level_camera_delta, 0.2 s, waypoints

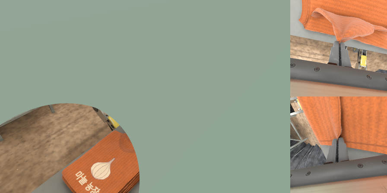R -114 727 774, -41 84 36, 63 54 -56, 2. L 204 593 1167, -6 100 5, -66 0 -75, 2. Base. Camera 750, -4 56 83, 100 8 0

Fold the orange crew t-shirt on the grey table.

R500500500500500500501 L478488518498500497501 B500500500
